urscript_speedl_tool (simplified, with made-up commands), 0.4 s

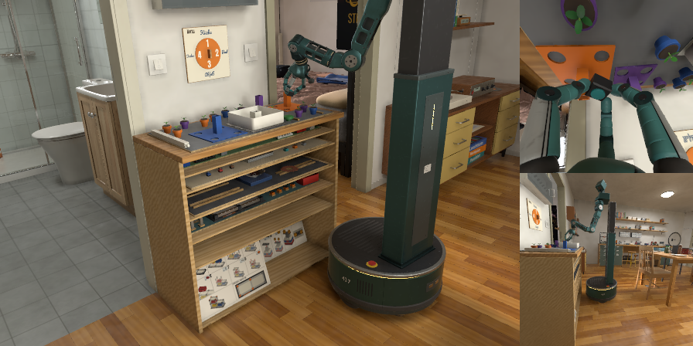R 121 376 2049, -44 84 32, -89 -36 -27, 27, tips 0 -36 154, 13 8 155, -13 8 155. Base. Camera 1307, -2 37 93, 100 4 0

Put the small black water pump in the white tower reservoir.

speedl(in_tool([0.029, 0.156, 0.057, -0.03, -0.28, 0.91]), a=5)
rq_move(234)
set_thumb([0.000, 0.000, 0.000])
set_index([0.000, 0.000, 0.000])
set_middle([0.000, 0.000, 0.000])
set_base([0.000, 0.000, 0.000])
